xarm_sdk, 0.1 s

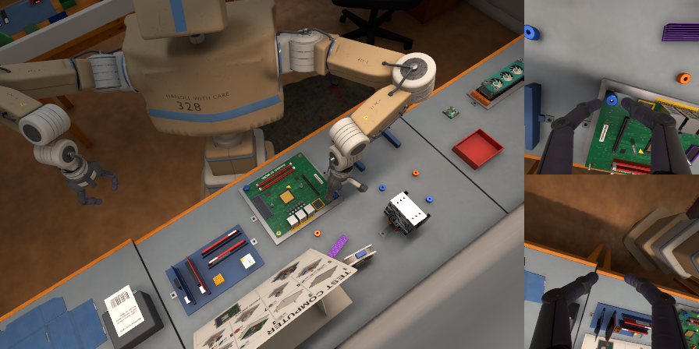R 309 -329 992, 0 0 -100, -71 70 0, 38, tips 0 -28 146, 0 27 147. L 309 348 856, 0 0 -100, 75 -67 0, 28, tips 0 22 146, 0 -22 146. Base. Camera 762 171 1866, -47 -4 -88, 6 99 -8
right.set_servo_cartesian([308.7, -329.3, 992.4, 179.8, -0.1, -134.7])
right.set_gripper_position(255)
right.move_thumb(0.0, -27.8, 145.6)
right.move_index(0.0, 26.7, 146.7)
left.set_servo_cartesian([309.0, 348.3, 855.6, 179.9, -0.1, 48.2])
left.set_gripper_position(187)
left.move_thumb(0.0, 22.5, 146.1)
left.move_index(0.0, -21.9, 146.4)
base.move(0.0, 0.0, 0.0)

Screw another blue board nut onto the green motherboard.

right.set_servo_cartesian([308.5, -329.3, 992.5, 179.9, -0.1, -134.7])
right.set_gripper_position(259)
right.move_thumb(0.0, -28.0, 145.6)
right.move_index(0.0, 27.1, 146.4)
left.set_servo_cartesian([309.1, 348.3, 847.8, 179.8, -0.1, 48.6])
left.set_gripper_position(186)
left.move_thumb(0.0, 21.8, 145.9)
left.move_index(0.0, -22.3, 146.5)
base.move(-0.3, 0.0, 0.0)
